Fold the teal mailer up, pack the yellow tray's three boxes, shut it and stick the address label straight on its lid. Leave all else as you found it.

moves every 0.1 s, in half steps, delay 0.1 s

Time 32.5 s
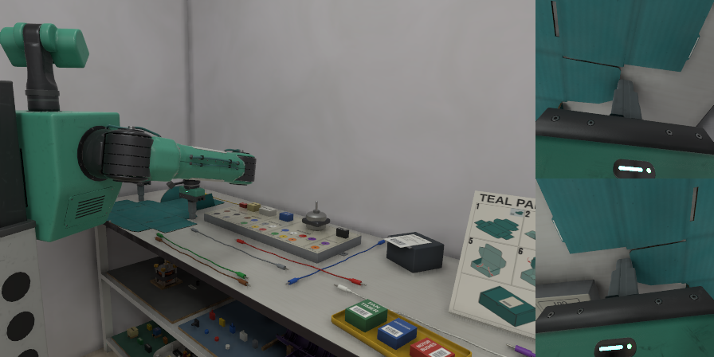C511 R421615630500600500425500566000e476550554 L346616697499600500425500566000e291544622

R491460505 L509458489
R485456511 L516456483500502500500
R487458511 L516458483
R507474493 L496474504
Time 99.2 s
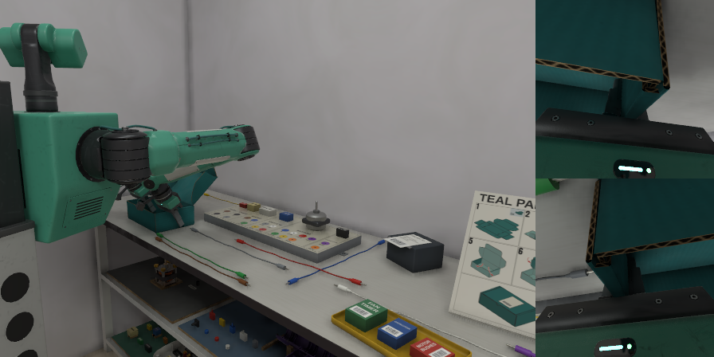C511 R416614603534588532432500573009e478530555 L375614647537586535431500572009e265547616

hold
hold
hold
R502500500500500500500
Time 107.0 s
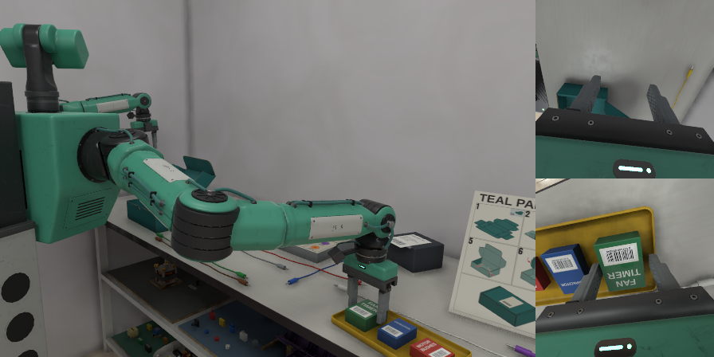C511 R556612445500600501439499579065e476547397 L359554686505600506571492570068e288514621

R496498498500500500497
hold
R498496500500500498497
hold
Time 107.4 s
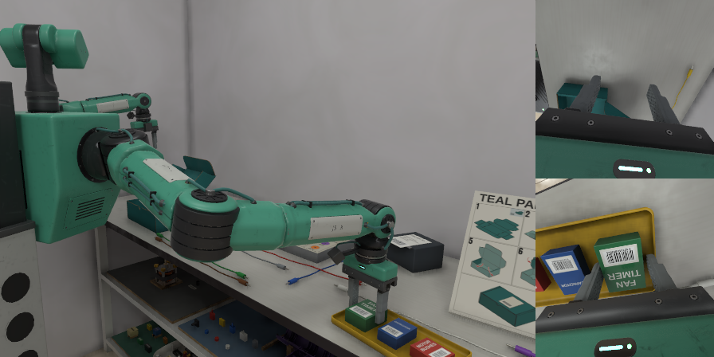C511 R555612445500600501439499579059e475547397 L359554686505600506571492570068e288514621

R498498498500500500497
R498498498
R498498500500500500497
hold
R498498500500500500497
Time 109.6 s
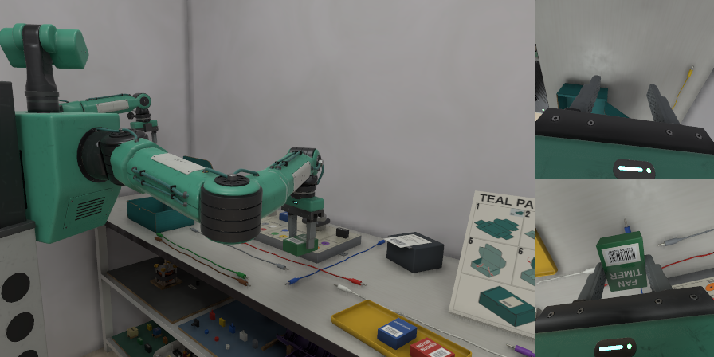C511 R521589492501600501437500578055e486542405 L359554687505600506571492570068e288514621

R436494584502498502500e553486559
R436494584e554480567
R436496582500498500500e555476576
R436494584e556474590
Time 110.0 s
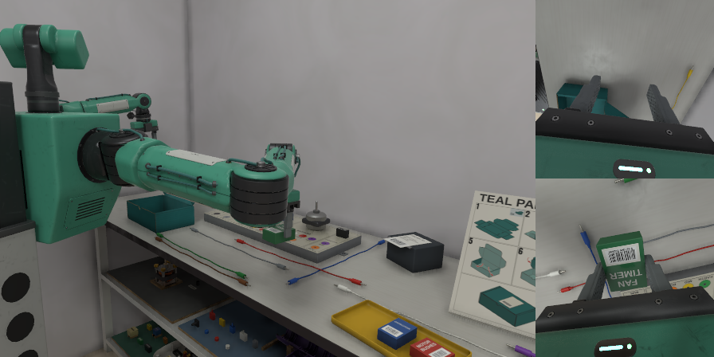C511 R505589514500600501436500577055e501537423 L359554687505600506571492570068e288514621

R436494584502498500500
R436496584
R434496582500498502500
R432494578
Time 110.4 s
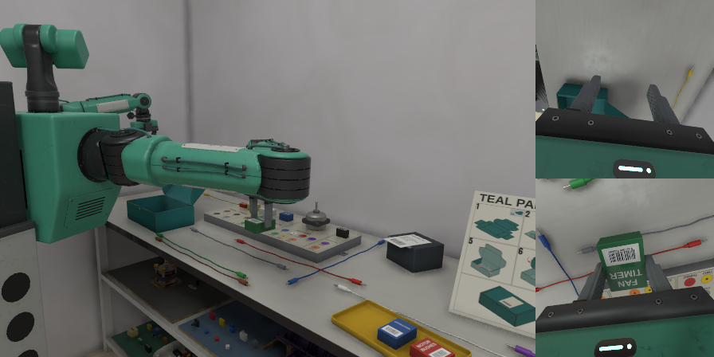C511 R493588531501600501435500576055e509533438 L359554687505600506571492570068e287514621

R427494573502498500500
R419496567e520474608
R416496562500498500500e513470616
R414496562500498500500e507474617
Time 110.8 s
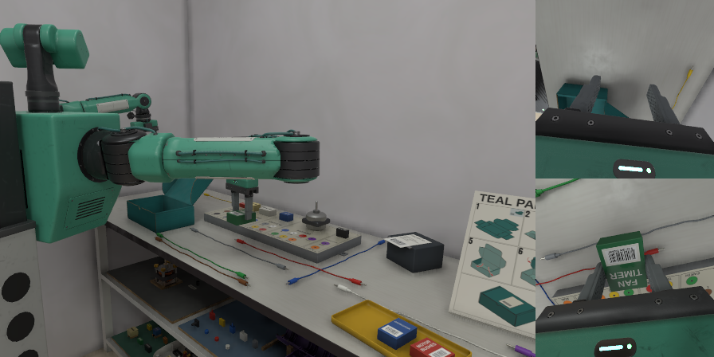C511 R474588550501600501434500575055e516525469 L359554687505600506571492570068e287514621

R414496562e499484618
R416496560502498500500e491486616
R414498558e480480619
R414496560500498502500
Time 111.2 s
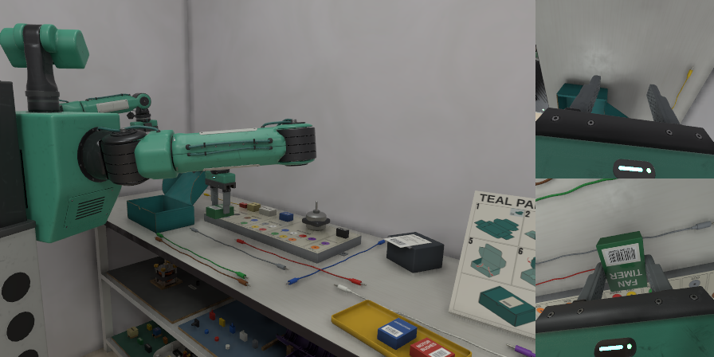C511 R456587564501600501433500574055e514521496 L359554687505600506571492570068e287514621

R414496562500498502500
R414498560
R414498560502498500500
R416496560e446490601
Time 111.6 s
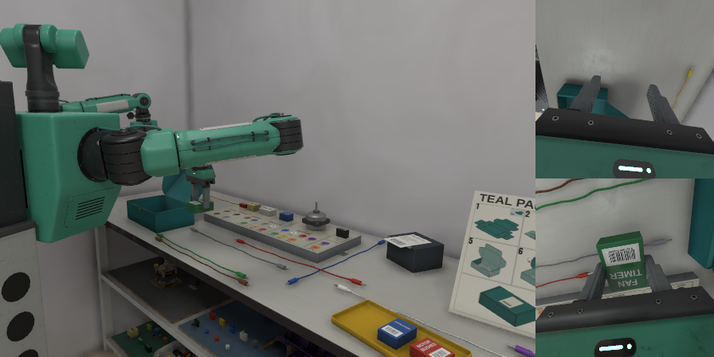C511 R438587576500600500432500574055e508520515 L359554687505600506571492570068e287514621

R418496560500498500500
R417498564
R421500569502498500500
R427502571e432506578
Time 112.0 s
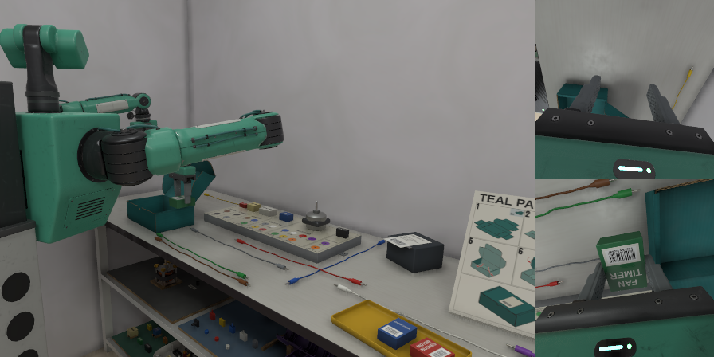C511 R420587591501600500431500573055e494518537 L359554687505600506571492570068e287514621

R429500573e427502573
R429500573e423506569
R429502573e422510563
R430502576e418510558
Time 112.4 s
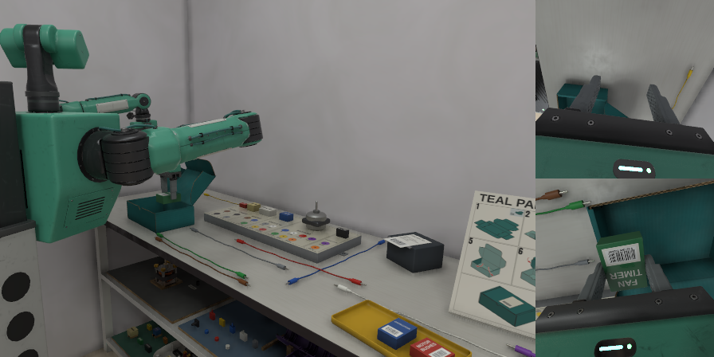C511 R401588609501600500431500572055e473519557 L359554687505600506571492570068e287514621

R430502576
R431504574
R437518568
R446538559
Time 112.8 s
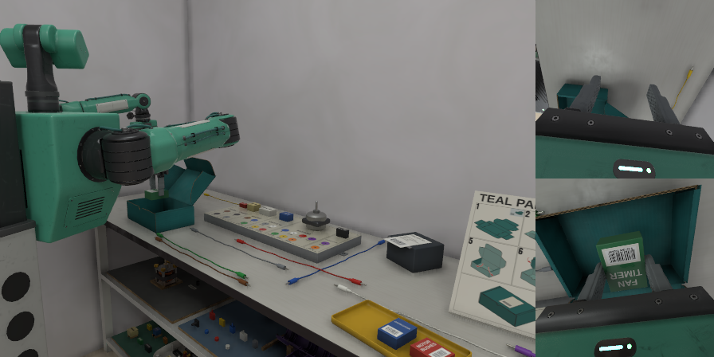C511 R386589624500600500431500572055e459522566 L359555687505600506571492570068e287514621

R470568535e448544521
R493590511e477550510 Le506494499
R504582500e494548501
R504560496e496536500
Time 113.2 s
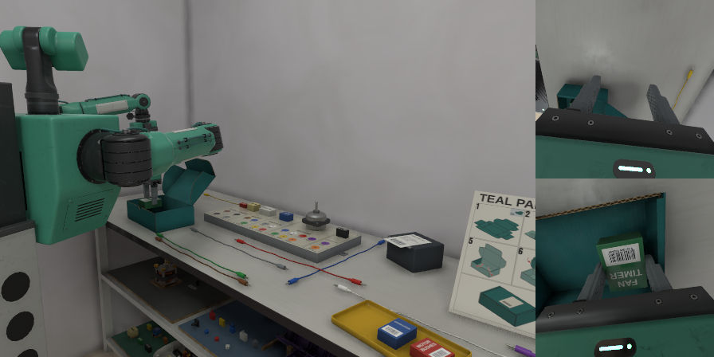C511 R378603633500600500431500572055e447531571 L359555687505600506571492570068e287514621

R502532496
R502508498
hold
hold
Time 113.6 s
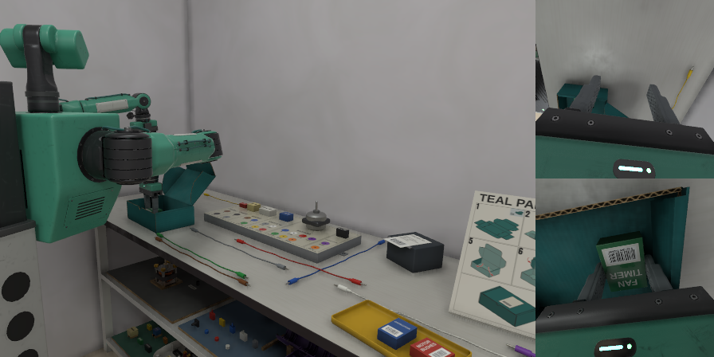C511 R378612633500600501431500572055e446536571 L359555687505600506571492570068e287513621

hold
hold
R502496496
R505496494
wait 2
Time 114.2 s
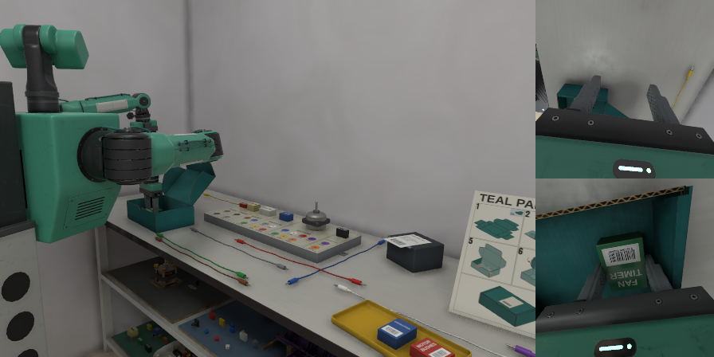C511 R379612632500600501431500572055e447535571 L359555687505600506571492570068e287513621

R500498498
hold
R500498498500500500508
hold
hold
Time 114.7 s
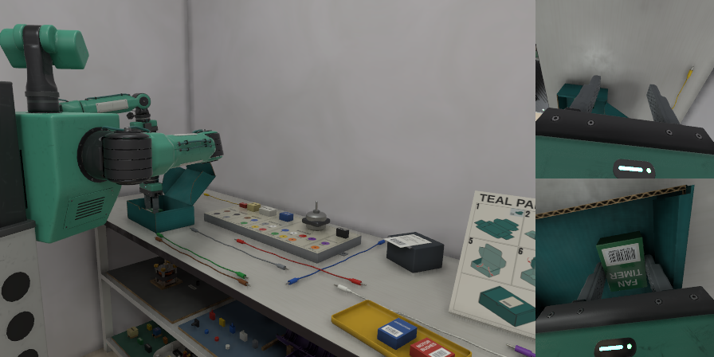C511 R379612633500600501431500572063e447535571 L359554687505600506571492570068e287513621

hold
R500486498
R500456498
R504424496
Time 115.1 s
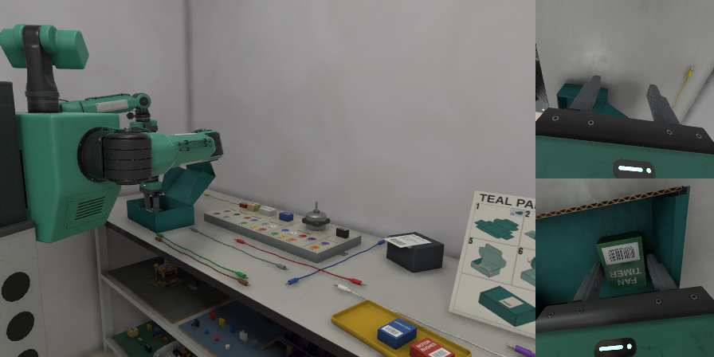C511 R379608633500600501431500572063e447533571 L359555687505600506571492570068e287513621

R509404491e513446495
R520410476
R545438452
R565468432
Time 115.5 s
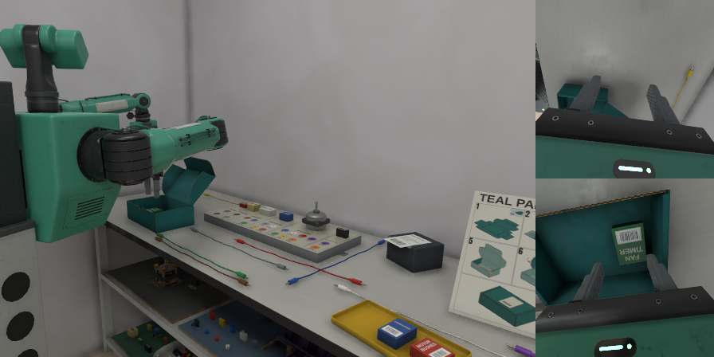C511 R384590627500600501431500572063e455523568 L359555687506600506571492570068e287513621

R574488423500502500500
R574498421e585492450
R574500419e584492444
R574500419e580494439
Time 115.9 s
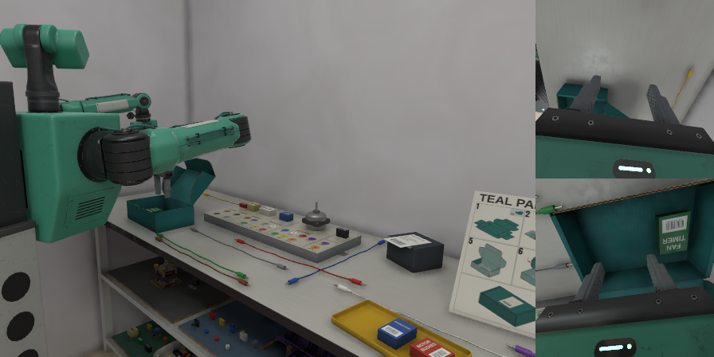C511 R398588613500600502431499573063e470521559 L359554687505600506571492570068e287513621

R574502419e577498435
R578500419498502500500e575500429
R580500423e574504423
R582502426e568502418
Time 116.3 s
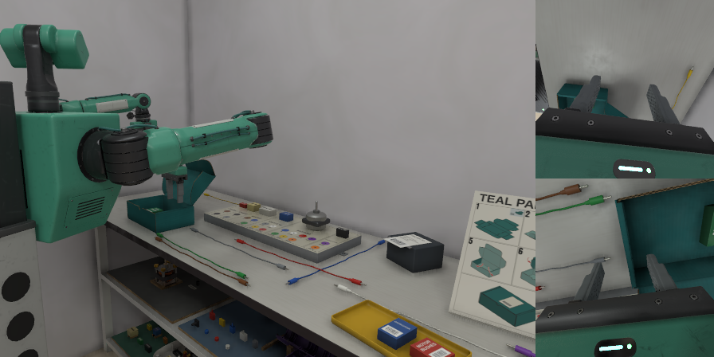C511 R417589593500600502432499573063e492519540 L359554687505600506571492570068e287513621

R581502427e565502412
R583500432498502500500e561504405
R587500434e556508401
R587500436500502500500e548510398
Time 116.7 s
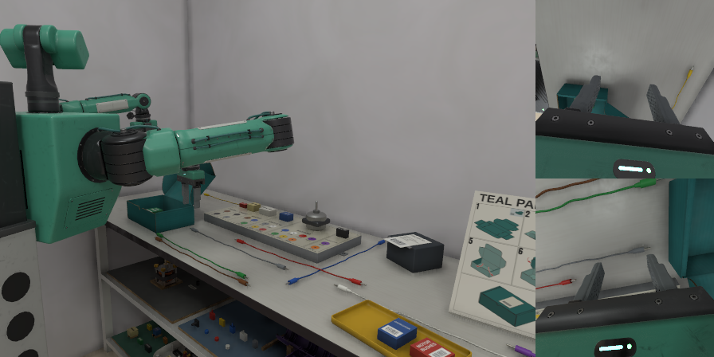C511 R433589580500600501432499574063e503519524 L359554687505600506571492570068e287513621

R585500436e540510395
R585500436e535514391
R585500434e527516388
R583500436498502500500e521514386
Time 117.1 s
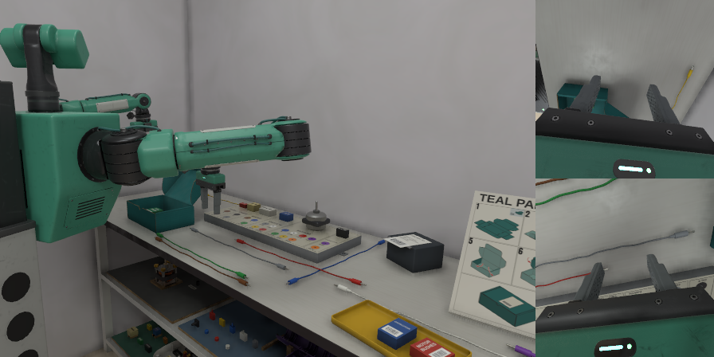C511 R455589564500600501433499574063e515523492 L359554687505600506571492570068e287513621

R585500436e511518391
R585500436500502498500e503518390
R585500436e497518389
R583500434e488522394
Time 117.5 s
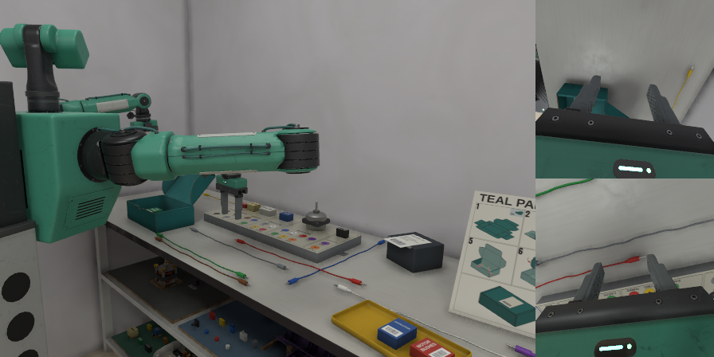C511 R475590550500600502434499575063e516527465 L359554687505600506571492570068e287513621

R579500429498502500500
R573500427
R568502420500502498500
R562502416
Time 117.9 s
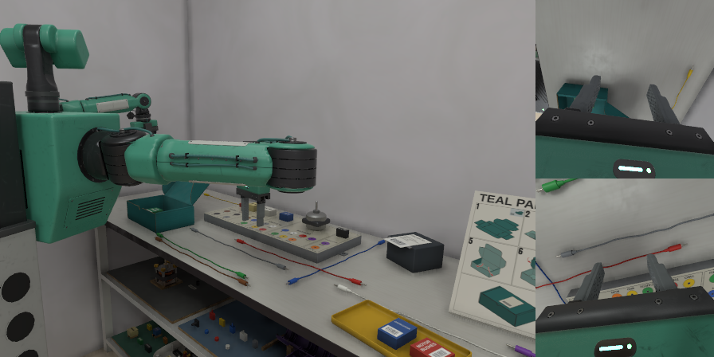C511 R490590535500600501435499576063e512531447 L359554687505600506571492570068e287513621

R559502413
R561502413e454524417
R563502414e450526419
R560502415498502500500e452520431
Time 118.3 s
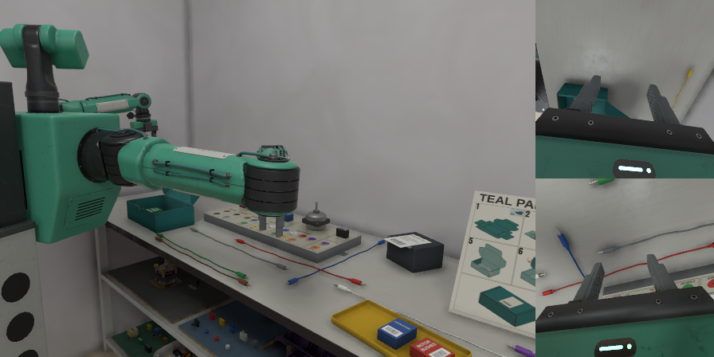C511 R504591516500600501435499576063e502536424 L359554686505600506571492570068e287513621

R560502415e454514439
R561502413500502498500e451518445
R561502413e452516451
R561502411e458510460
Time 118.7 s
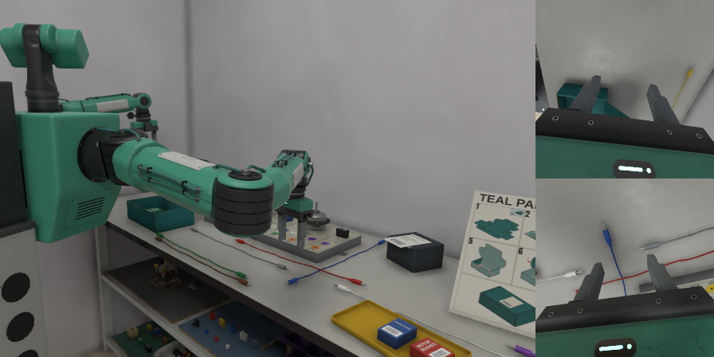C511 R520592494500600502436499577063e487542406 L359554687505600506571492570068e287513621

R561502413e463506466
R560502415498502498500e468506473
R560502415e474506479
R561502413e478500482
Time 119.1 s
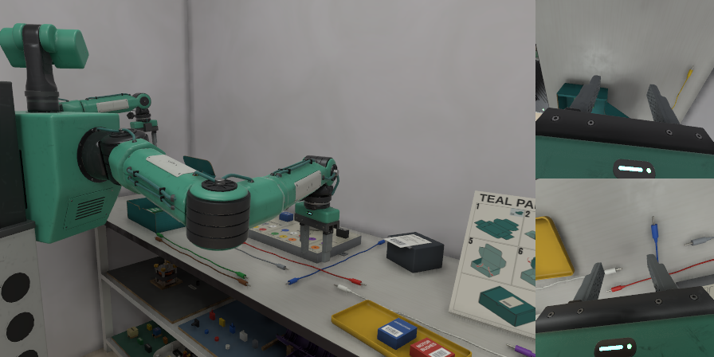C511 R534593475500600501437499577063e479544399 L359554687505600506571492570068e288513621

R561502411e483498486
R561500413e489498491
R561502413500502500500e491500493
R561502413e500498500
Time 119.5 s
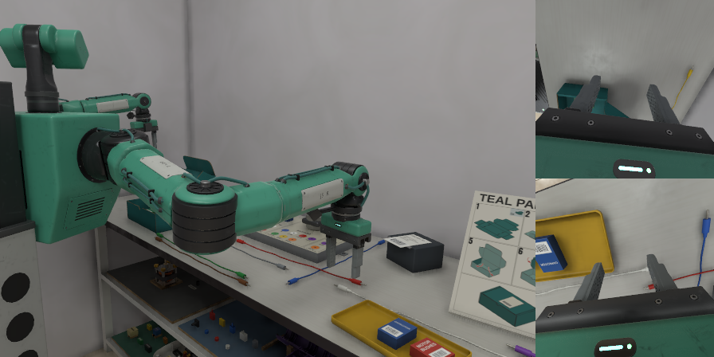C511 R548594455500600502437499578063e475544396 L359554687505600506571492570068e288513621

R561502413498502498500e504498502
R560500415e511494507
R560500415e517496512
R554506423
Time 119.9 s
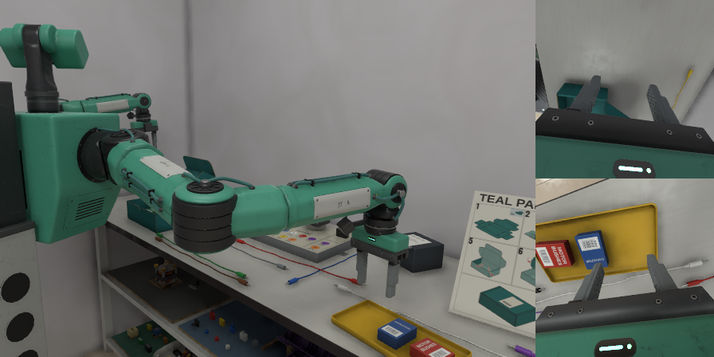C511 R562595436500600501438499578063e477543397 L359554687505600506571492570068e288513621

R537520447
R521524472
R507512491
R500500498
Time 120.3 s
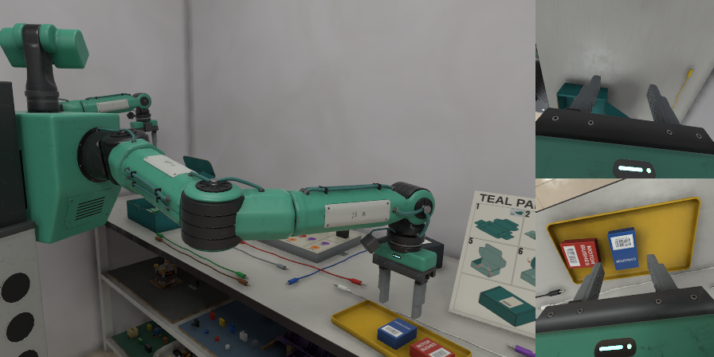C511 R568600428500600501438499578063e479543398 L359554687505600506571492570068e288513621

hold
hold
L498498498
hold
R494498501
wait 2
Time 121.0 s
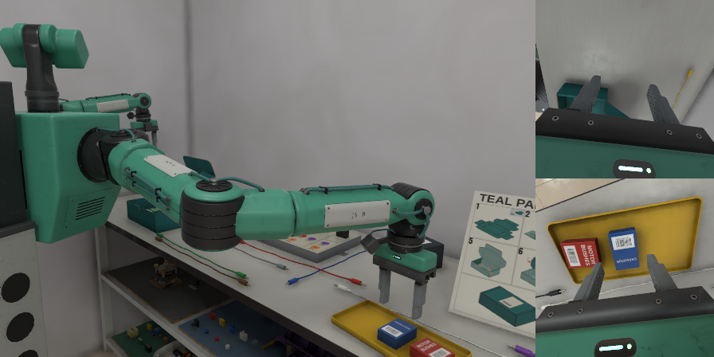C511 R567600428500600501438500578063e478543398 L359554686505600506571492570068e288513621

hold
R498524502500502500500
R496550504
R496552502500502500500
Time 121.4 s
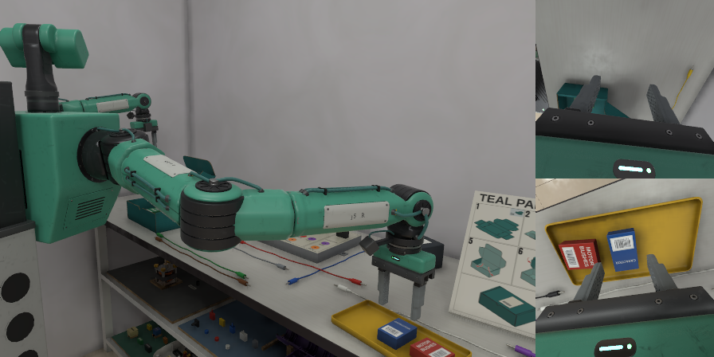C511 R567604429500600501438500579063e479544399 L359554686505600506571492570068e288513621

R496542500500502500497
R498524500e502514504
R498508500500500498497
R498500498
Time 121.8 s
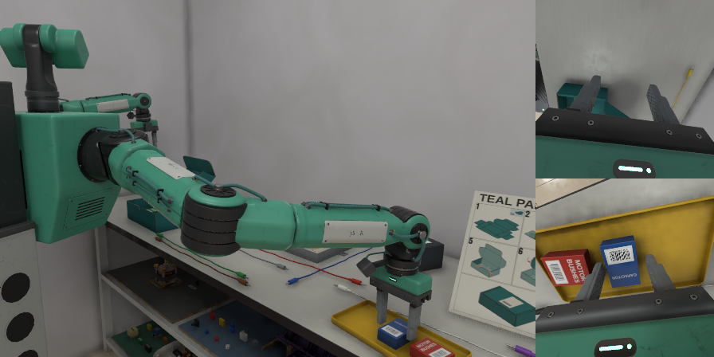C511 R567612429500600501439500579060e479546399 L359554686505600506571492570068e288513621

R498498498502500500497
hold
R498498500500500500497
hold
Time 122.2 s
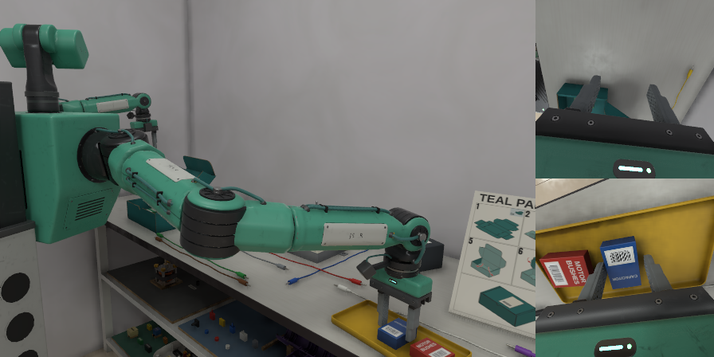C511 R567612429500600501439499579055e479547399 L359554686505600506571492570068e288513621

R498496500500500500497
hold
R498496500500500500497
hold
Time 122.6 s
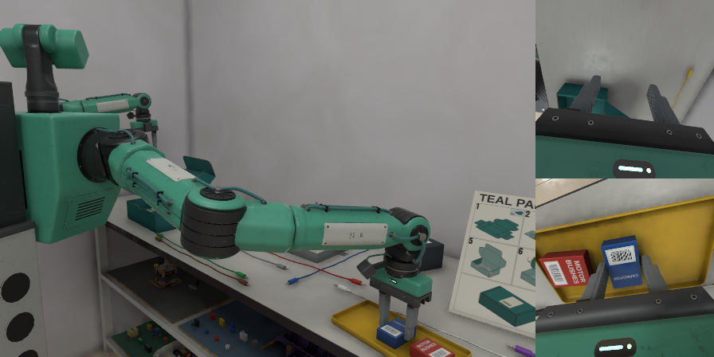C511 R567612429500600501439499579046e479546399 L359554686505600506571492570068e288513621

R498498498500500500497
hold
R498498500500500498497
R498498500
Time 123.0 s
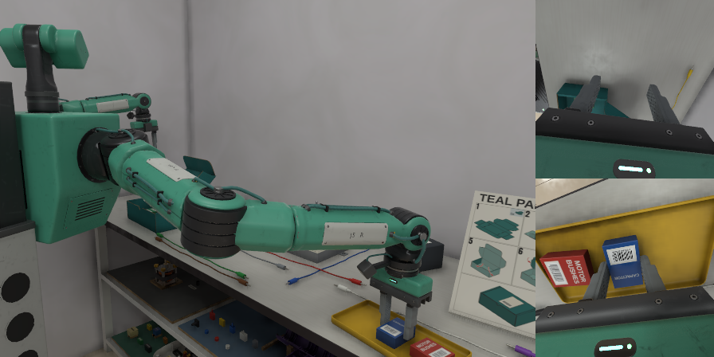C511 R567612429500600501439499579045e479546399 L359554686505600506571492570068e288513621

R498498500500500500497
R498494498
R498466498500500500497
R498432500
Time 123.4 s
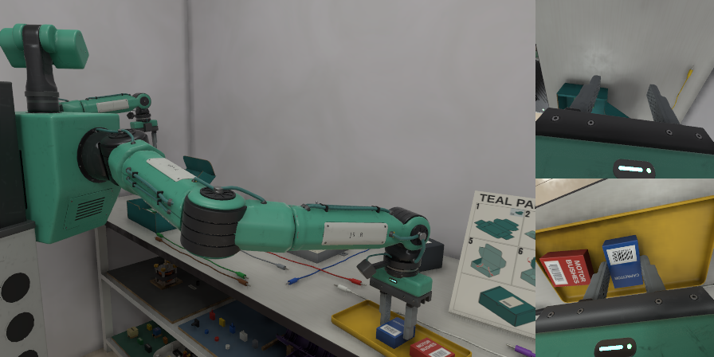C511 R567611429500600501439499579044e478545399 L359554686505600506571492570068e288513621

R491410507
R482406518e498482496
R464434545e493494493
R447470571e491502493
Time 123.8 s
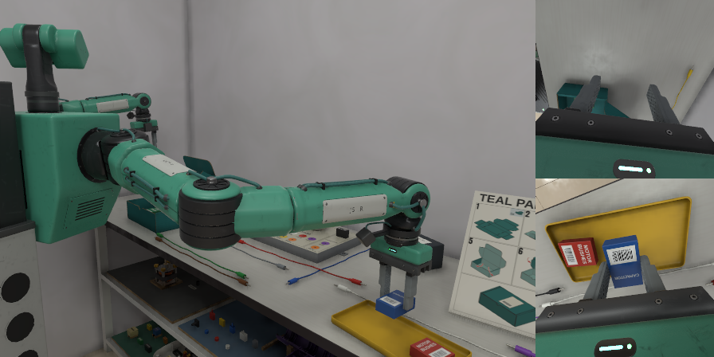C511 R564592432500600501439499579044e477542397 L359554686505600506571492570068e288513621

R438488582500498500500e491502493
R433494588e496502498
R433498588e502506502
R433498588502498502500e506504505
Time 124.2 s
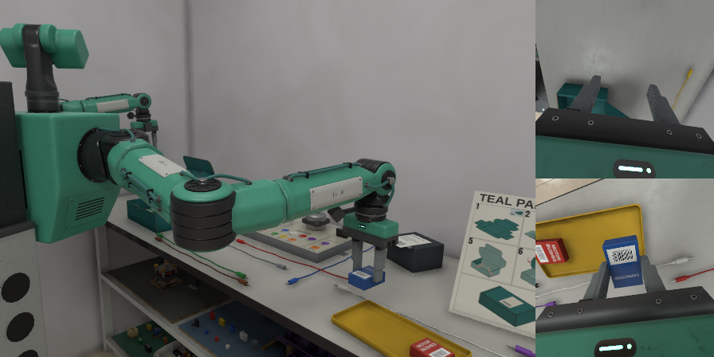C511 R551590451501600500438500579044e475543396 L359554686505600506571492570068e288513621

R433498586e509502507
R433496588e519498514
R433496588502498500500e522500518
R433496586e528496523
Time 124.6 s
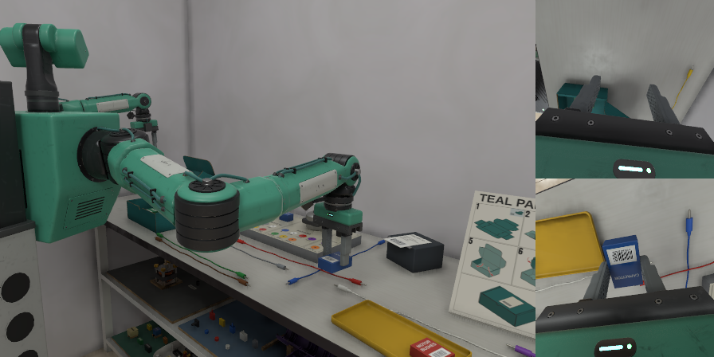C511 R539590468501600500438500578044e477543397 L359554686505600506571492570068e288513621

R434496584e532494525
R433496586500498502500e539494532
R435496588e546494543
R435496586502498500500e548492549
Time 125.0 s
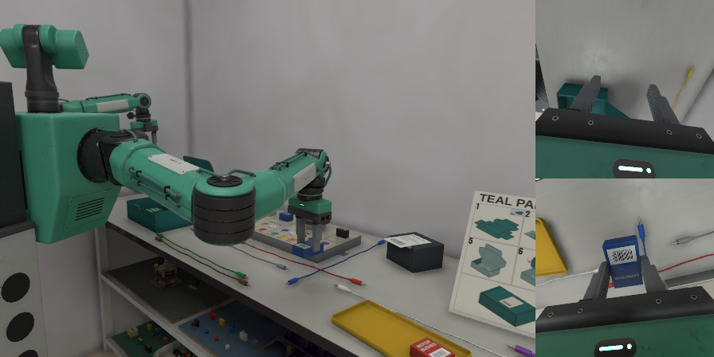C511 R523589490501600500436500577044e486541405 L359554686505600506571492570068e288513621

R434496584502498500500e549488553
R434496584
R436494584
R436496584500498502500
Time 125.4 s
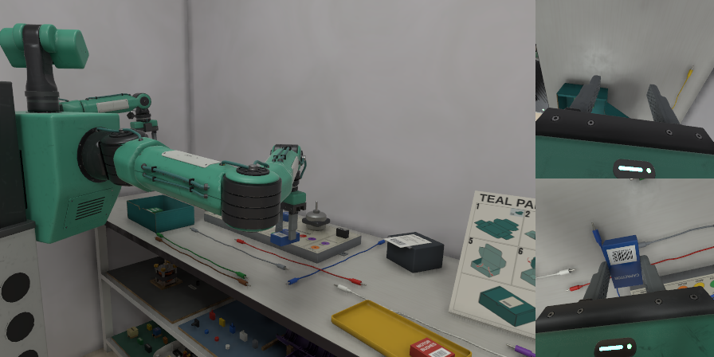C511 R509589509501600501436500577044e498538418 L359554686505600506571492570068e287513621

R436496584
R436494584502498500500
R434494584502498500500
R434496582
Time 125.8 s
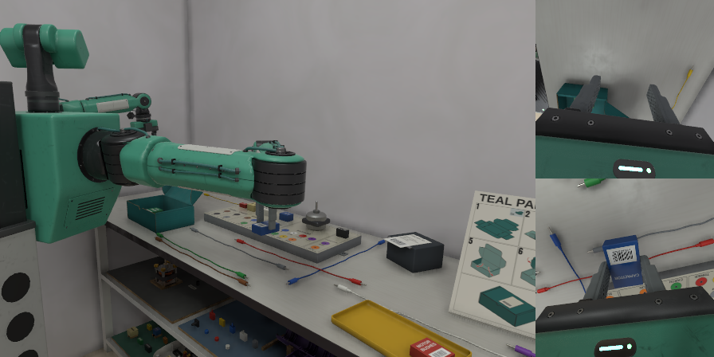C511 R495588528501600501435500576044e509532438 L359554687505600506571492570068e287513621

R432496580500498500500
R426496577e527474615
R419496569502498500500
R414494562502498500500
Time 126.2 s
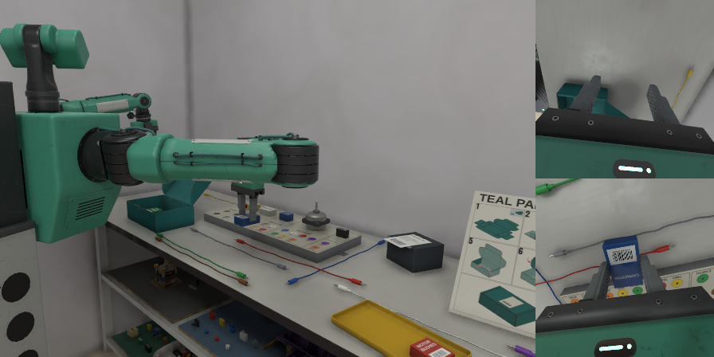C511 R479588546501600500434500575044e515527463 L359555687505600506571492570068e287513621

R414496558
R414498560500498502500
R414496562e490478620
R414496562502498500500
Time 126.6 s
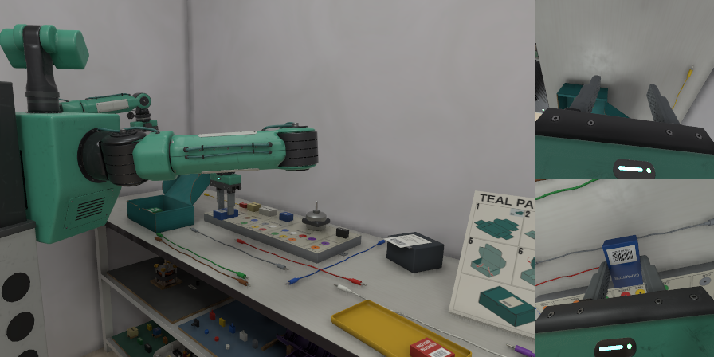C511 R460588560500600500433500574044e515523489 L359554687505600506571492570068e287513621

R414496560
R414498560500498500500
R414498560e457490616
R412496562e451490610
